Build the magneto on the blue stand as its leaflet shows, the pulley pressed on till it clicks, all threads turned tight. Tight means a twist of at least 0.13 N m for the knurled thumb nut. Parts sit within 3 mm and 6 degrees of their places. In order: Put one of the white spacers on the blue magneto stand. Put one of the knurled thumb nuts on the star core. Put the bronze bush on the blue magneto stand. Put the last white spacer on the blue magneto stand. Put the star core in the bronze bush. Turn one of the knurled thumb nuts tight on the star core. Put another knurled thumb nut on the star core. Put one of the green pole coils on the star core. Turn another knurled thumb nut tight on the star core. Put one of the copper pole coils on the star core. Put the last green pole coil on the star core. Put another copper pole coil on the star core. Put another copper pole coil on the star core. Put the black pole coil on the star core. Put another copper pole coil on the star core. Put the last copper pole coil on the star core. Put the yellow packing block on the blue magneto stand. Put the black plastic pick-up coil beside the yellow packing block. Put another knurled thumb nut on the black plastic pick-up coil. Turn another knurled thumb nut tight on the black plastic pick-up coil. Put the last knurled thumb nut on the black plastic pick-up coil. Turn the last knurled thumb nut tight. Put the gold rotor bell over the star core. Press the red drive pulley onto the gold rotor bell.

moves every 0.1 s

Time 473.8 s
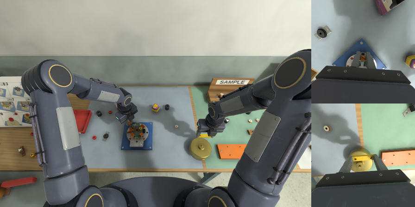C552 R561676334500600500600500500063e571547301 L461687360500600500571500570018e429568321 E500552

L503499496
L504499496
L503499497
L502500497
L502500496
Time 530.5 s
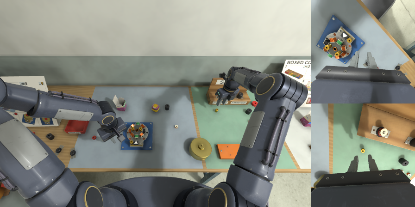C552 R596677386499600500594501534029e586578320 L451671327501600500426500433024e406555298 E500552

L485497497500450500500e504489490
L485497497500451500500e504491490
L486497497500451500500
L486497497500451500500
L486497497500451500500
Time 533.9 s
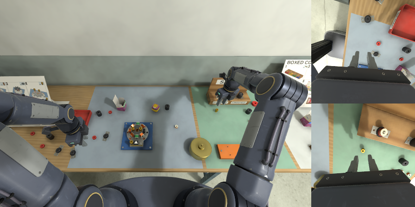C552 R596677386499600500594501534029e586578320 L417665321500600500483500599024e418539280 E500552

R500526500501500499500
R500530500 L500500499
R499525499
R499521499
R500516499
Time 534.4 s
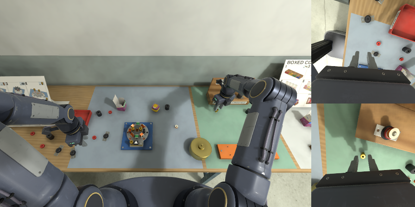C552 R596690387500600500594500534029e586586323 L417665321500600500483500599024e418539280 E500552

R500509499
hold
hold
R500499499500500500480
hold
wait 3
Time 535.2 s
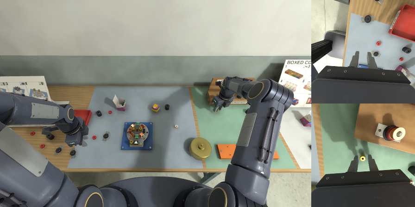C552 R596693387500600500594500534029e586587324 L417665321500600500483500599024e418539280 E500552

hold
hold
hold
hold
hold
R499485499 L500487499
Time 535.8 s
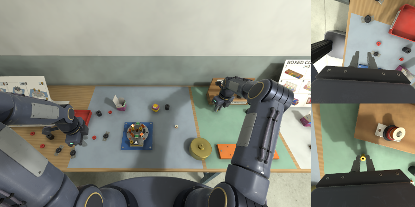C552 R596693386500600500594500534016e586587324 L417665321500600500483500599024e418539280 E500552

R499469499 L500474499
R496455497 L500469499
R490455493500498500500 L500475499
R472468486500492500500 L499485499
R454486477500486500500
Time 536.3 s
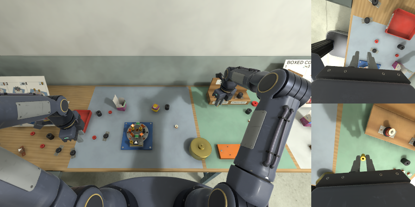C552 R588674383500600501591499541016e584573318 L417653321500600500483500599024e419536269 E500552

R443497472499483500500
R442499471499483500500
R442500471500483500500
R443501471500484501500
R443501471500484501500
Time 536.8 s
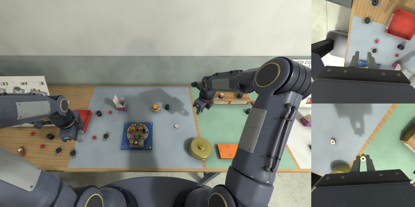C552 R558675368500600501575499566016e574561314 L417653321500600500483500599024e419536269 E500552

R443501471500483500500
R442501471500483500500
R442501471499483500500
R443501471499483500500
R442501470500483500500
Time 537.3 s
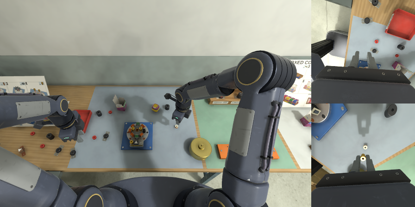C552 R528675353501600500551499586016e560556314 L417653321500600500483500599024e419536269 E500552

R444501471500484500500e471499503
R442501471500483501500 L501499499
R443501472500483501500
R443501471500484500500
R444501470500484500500
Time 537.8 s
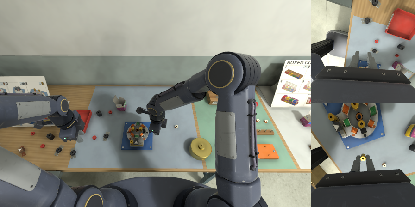C552 R498677339501600500524499597016e542556315 L417653321500600500483500599024e420536269 E500552

R445501471500484500500
R454505476500486501500
R466509482500490501500
R482507491500495501500
R495502497500498500500
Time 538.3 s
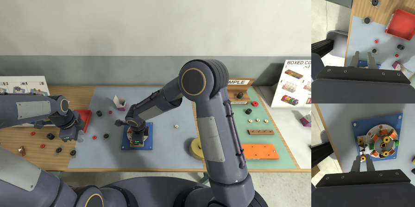C552 R479680330500600501505499600016e527560315 L417653321500600500483500599024e420536270 E500552

hold
hold
R501499499
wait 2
L502499499
R502499500
hold
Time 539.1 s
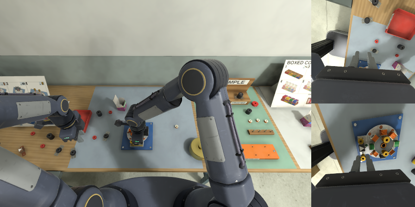C552 R480679330500600500505500600016e527560315 L417653321500600500483500599024e420536270 E500552

hold
hold
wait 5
R500505498
R500510498
R500510498
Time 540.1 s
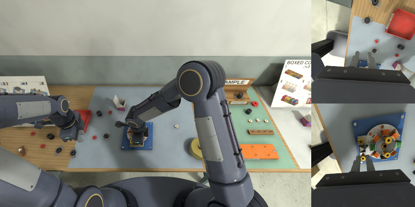C552 R480682329500600500505500600016e526561315 L417653321500600500483500599024e420536270 E500552

R500507499500500501500
R501505499
R502504499
R501502499
hold
hold
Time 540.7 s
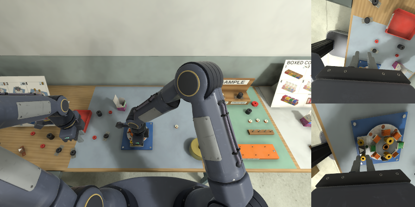C552 R479684330500600500505500600016e525563316 L417653321500600500483500599024e420536270 E500552

R500502499500524500500
R500502499500548500500
R500502499500559500500
R500502499500560500500
R500502499500561500500
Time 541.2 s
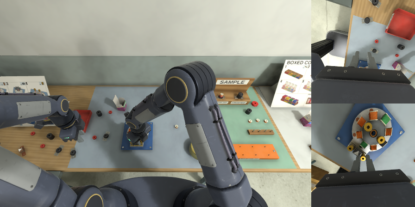C552 R479684330500600500571500570016e518560311 L417653321500600500483500599024e420536270 E500552

R500502499500561500500
R501502499500560500500
R501502500500561500500
R501502500500560500500
R501502500500560500500
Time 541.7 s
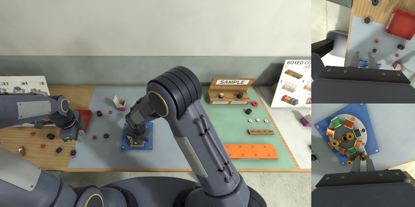C552 R479684330500600500595500470016e508558302 L417653322500600500483500599024e420536270 E500552

R501502500500560500500
R501502500501560500500
R501502499501561500500
R501502499500560500500
R501502499500561500500
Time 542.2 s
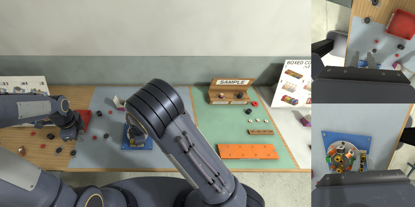C552 R479684330499600500509500400016e499559293 L417653322500600500483500599024e420536270 E500552

R501501499500556500500e482507485
R501501499500536499500
hold
R501501499500503500500
hold
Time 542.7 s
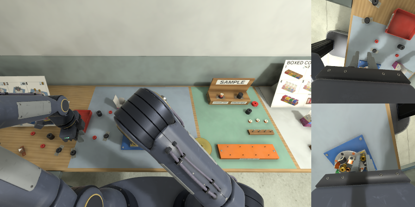C552 R479684330500600500466500406016e494561288 L417653322500600500483500599024e420536270 E500552

R501501499500500500510
R501501499500500500508
hold
hold
R501501499
hold
